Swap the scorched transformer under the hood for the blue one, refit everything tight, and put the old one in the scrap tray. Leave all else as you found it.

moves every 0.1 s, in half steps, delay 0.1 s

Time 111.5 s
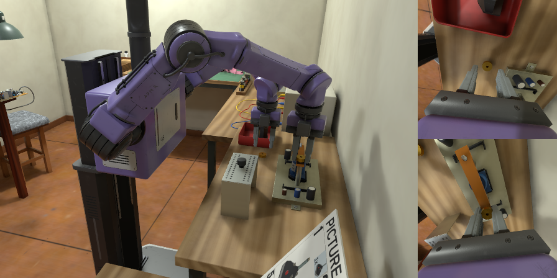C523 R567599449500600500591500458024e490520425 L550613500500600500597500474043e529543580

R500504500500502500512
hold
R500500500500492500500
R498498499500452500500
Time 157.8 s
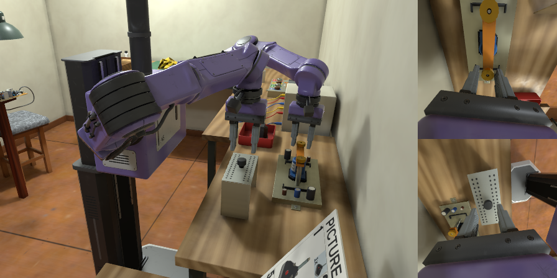C523 R524585434499600500403499525043e469535372 L574600474500600500401500511036e537540549

L500498500498358499500
L497498501500356500500
L499500502500356500500
L500500500500358500500
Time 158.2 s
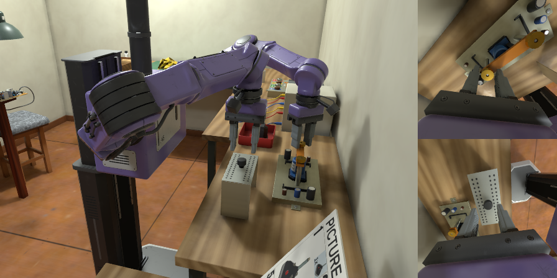C523 R524585434499600500403499525043e469535372 L574600474500600500420500440036e537539549

L500500500500358500500
L500500500500358500500
L500500500500358500500
L500500500500358500500
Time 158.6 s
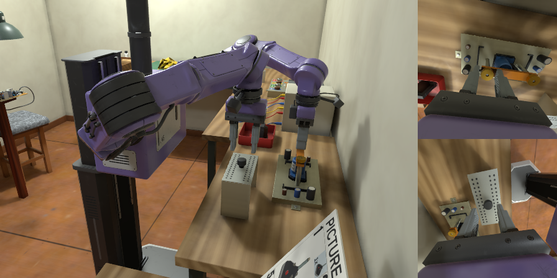C523 R524585434499600500403499525043e469535372 L574600474500600500493500400036e537539549

L500500500500356500500
L500500500500356500500
L500500500500358500500
L498500499500366500500
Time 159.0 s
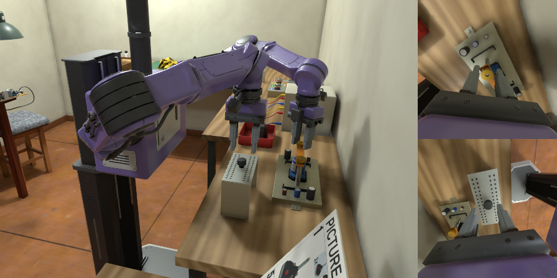C523 R524585434499600500403499525043e469535372 L574600474501600500571500430036e537539549

L497500501499406502500
L499500502499450502464
hold
L500500500
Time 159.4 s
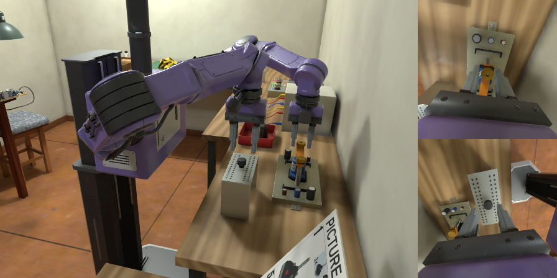C523 R524585434499600500403499525043e469535372 L574600474500600500597500474024e537539549

hold
L500500500500508500500
L500500500500548500500
L500500500500594500500
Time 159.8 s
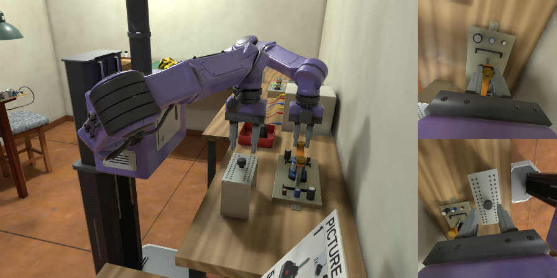C523 R524585434499600500403499525043e469535372 L574600474500600500595500467024e537539549

L500500500500626500500
L500500500501638498500
L500500500501642498500
L500500500501642498500
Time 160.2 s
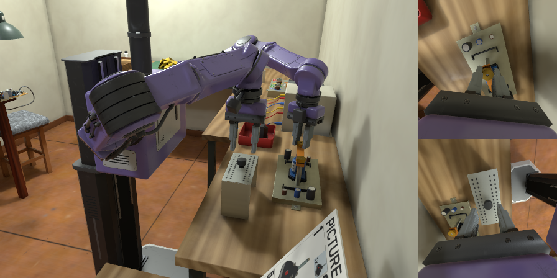C523 R524585434499600500403499525043e469535372 L574600474500600500544500410024e537539549

L500500500500642500500
L500500500500642500500
L500500500500644500500
L500500500500644500500
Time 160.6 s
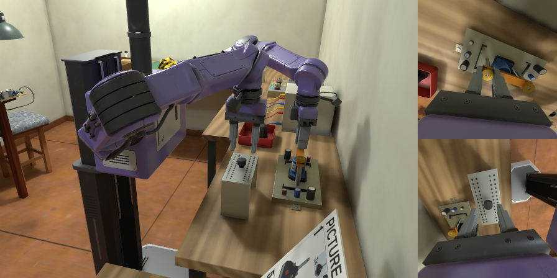C523 R524585434499600500403499525043e469535372 L574600474500600500471500404024e537539549

L500500500500642500500
L500500500500642500500
L500500500500642500500
L500500500500642500500
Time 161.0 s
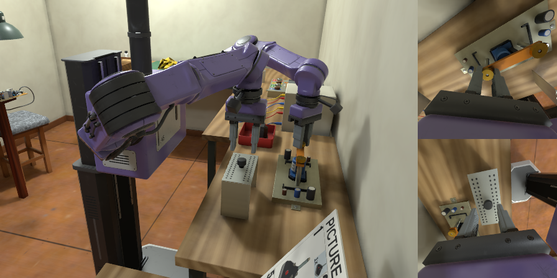C523 R524585434499600500403499525043e469535372 L574600474500600500409500459024e537539549

L500500500500642500500
L500500500500644500500
L500500500500644500500
L500500500500644500500
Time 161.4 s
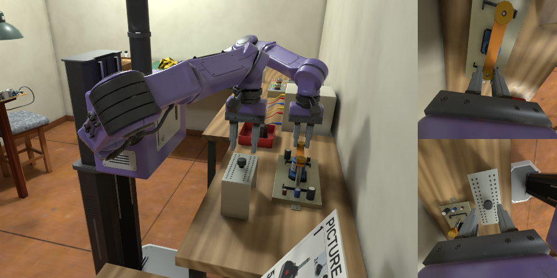C523 R524585434499600500403499525043e469535372 L574600474500600500409500542024e537539549

L500500500500642500500
L500500500500642500500
L500500500500642500500
L500500500500634500500
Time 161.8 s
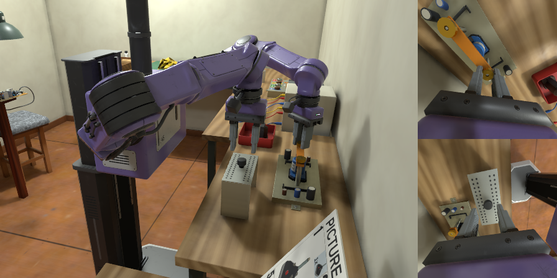C523 R524585434499600500403499525043e469535372 L574600474500600500483500599024e537539549

L500500500500596500500
hold
hold
L500500500500504500500
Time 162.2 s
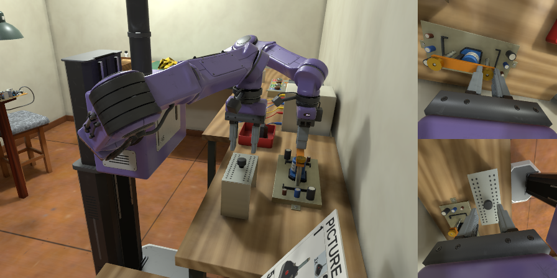C523 R524585434499600500403499525043e469535372 L574600474500600500525500597024e537539549

hold
hold
R497518501501500498500 L500500500500500500512
R496536500
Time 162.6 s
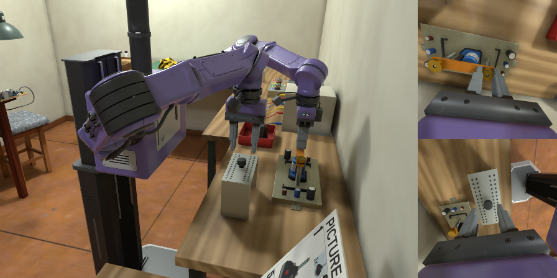C523 R524586434500600500403500525043e469535372 L574600474500600500525500597036e537539549

R494550499
R496550500 L500500500500492500500
R497542501 L500500500500452500500
R500530500 L500500500500406500500
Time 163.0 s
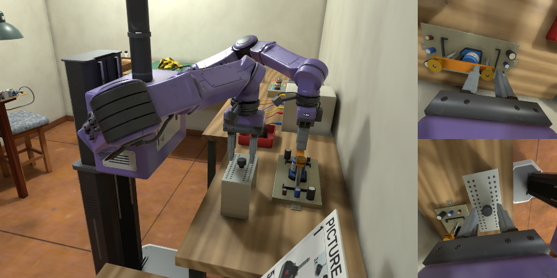C523 R524595434500600500403500525043e469539370 L574600474500600500510500599036e537539549

R500518500e504516493 L500500500500374500500
R500510500e504514493 L500500500500362500500
Re500508496 L500500500500358500500
R500500500500500500460 L500500500500358500500
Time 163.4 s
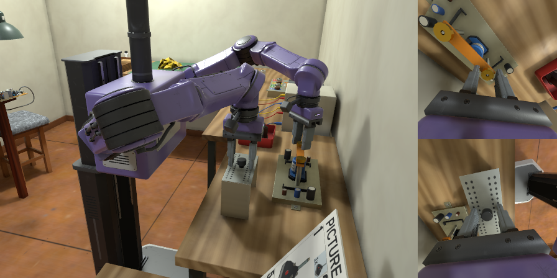C523 R524596434500600500403500525043e470541369 L574600474500600500443500582036e537539549

R500500500500500500460 L499500502500358500500
R500500500500500500460 L499498502500358500500
R500500500500500500490 L500498500498358499500
R500500500500500500490 L498500499498358499500
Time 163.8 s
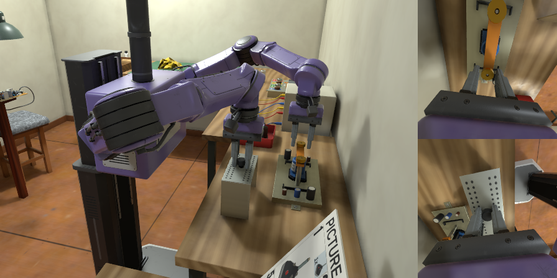C523 R524596434500600500403500525023e470541369 L574600474500600500401500511036e537540549

R500500500500500500490 L498500499500358500500e498496499
L500500500500356500500
L500498500500356500500
L500500500500358500500
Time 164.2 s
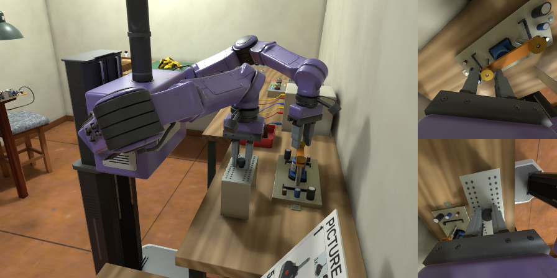C523 R524596434500600500403500525023e470541369 L574600474500600500427500432036e537539549

L500500500500358500500
L500500500500358500500
L500500500500358500500
L500500500500358500500
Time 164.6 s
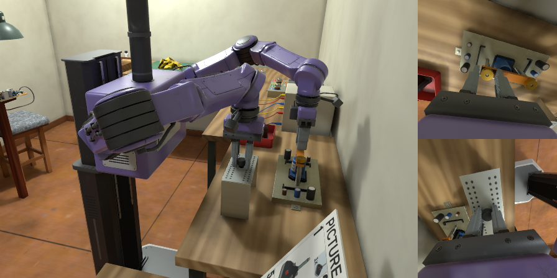C523 R524596434500600500403500525023e470541369 L574600474500600500504500400036e537539549

L500500500500356500500
L500500500500356500500
L500500500500358500500
L499500502500366500500
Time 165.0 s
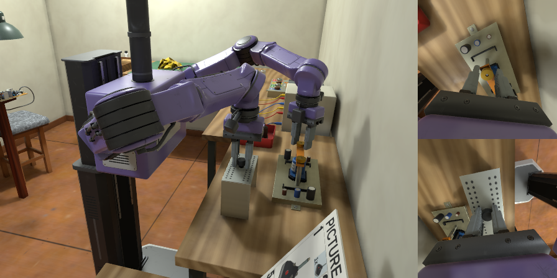C523 R524596434500600500403500525023e470541369 L574600474500600500584500446036e537540549

L499498502500406500500
L500498500500450500464
hold
hold
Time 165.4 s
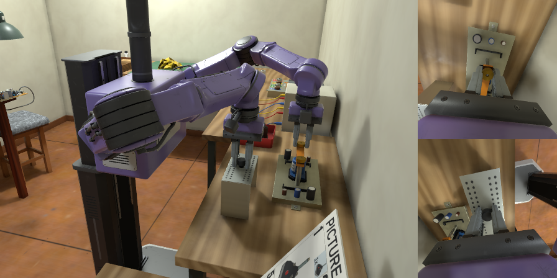C523 R524596434500600500403500525023e470541369 L574600474500600500597500475024e537540549

hold
L500500500500508500500
L500500500500550500500
L500500500500596500500
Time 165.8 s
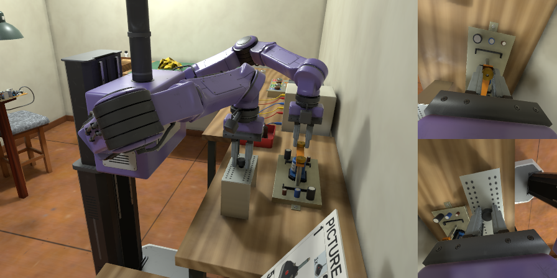C523 R524596434500600500403500525023e470541369 L574600474500600500594500467024e537540549

L500500500500630500500
L500500500500642500500
L500500500500646500500
L498500499500648500500
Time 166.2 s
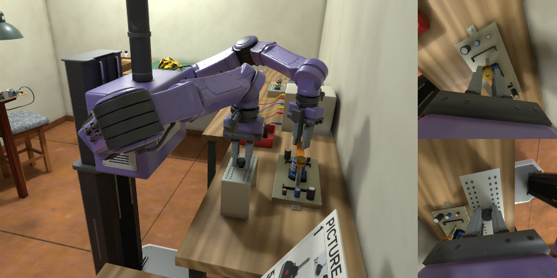C523 R524596434500600500403500525023e470541369 L574600474500600500531500405024e537540549

L498500499500648500500
L498500499500648500500
L500500500500648500500
L500500500500648500500
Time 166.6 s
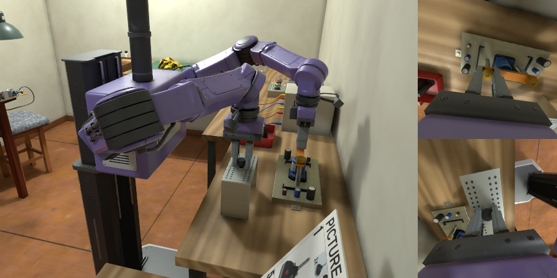C523 R524596434500600500403500525023e470541369 L574600474500600500456500410024e537540549

L500500500500648500500
L500500500500646500500
L500500500500646500500
L500500500500648500500
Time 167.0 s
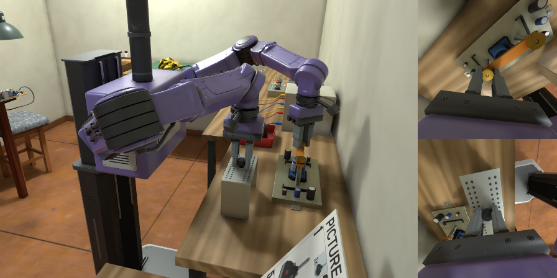C523 R524596434500600500403500525023e470541369 L574600474500600500403500477024e537539549

L500500500500648500500
L500500500500648500500
L500500500500646500500
L500500500500648500500
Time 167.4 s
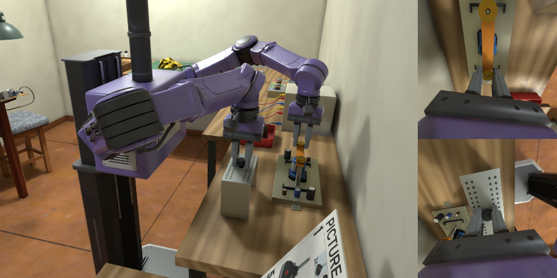C523 R524596434500600500403500525023e470541369 L573600474500600500421500561024e537539549

L500500500500648500500
L500500500500642500500
L500500500500610500500
L500500500500572500500
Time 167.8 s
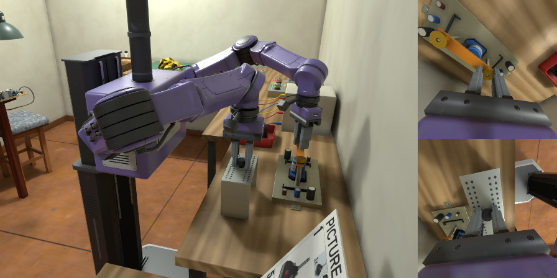C523 R524596434500600500403500525023e470541369 L573600474500600500490500600024e537539549

L500500500500538500500
hold
hold
L500500500500506500500
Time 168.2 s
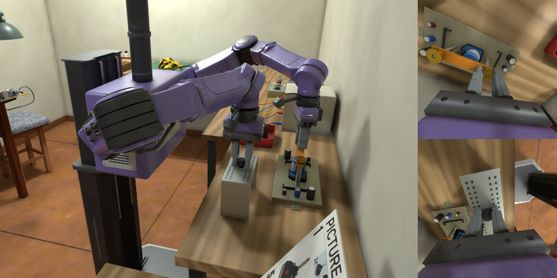C523 R524596434500600500403500525023e470541369 L573600474500600500505500600024e537539549

hold
hold
L500500500500504500518
hold
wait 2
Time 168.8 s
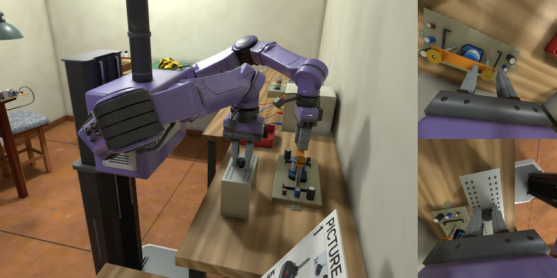C523 R524596434500600500403500525023e470541369 L574600474500600500506500600042e537539549

L500496500
L498476503
R499496502 L494454510
R502478504 L475436538500498500500
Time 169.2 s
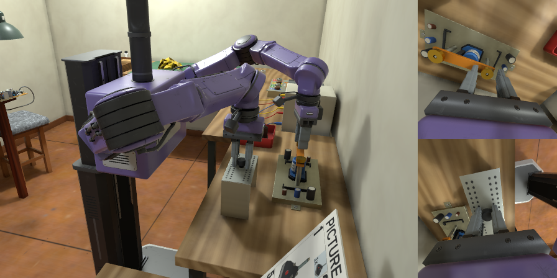C523 R524596434500600500403500525023e470541369 L573595475500600500507500600042e536538549

R511456513 L452432572500496500500
R537432536 L432432601500494500500
R562418563 L422436618500492500500
R581414582e567450590 L421440623500492500500
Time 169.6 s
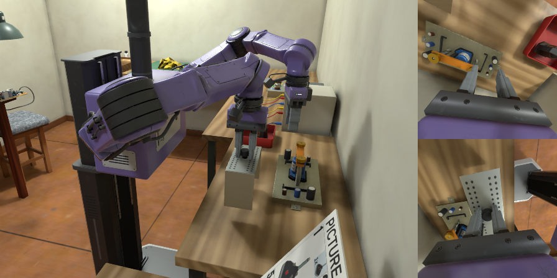C523 R531585441499600500403499525023e474534376 L562584491501600500503500600042e530532566

R593414589501500498500e573456603 L426448614501492503500
R601416589e573466612 L441458590501494503500
R609422582e571476622 L456470562
R621440566e572496625 L475484534502498501500
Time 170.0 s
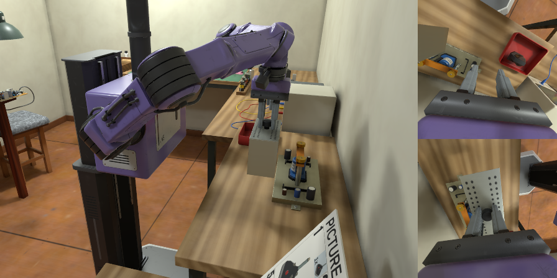C523 R548570456499600500403499525023e487528395 L552577506500600499500501600042e520532583

R629466550 L488494516
R618512529
R597554514
R561582504
